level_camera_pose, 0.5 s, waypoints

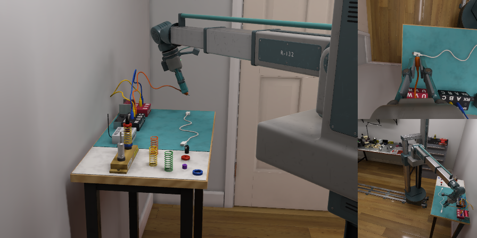R 24 444 1810, 36 93 1, 0 0 -100, 11. Base. Camera 550, 0 30 95, 100 -1 0
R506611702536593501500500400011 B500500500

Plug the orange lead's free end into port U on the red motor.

R481591700484599501496500400000
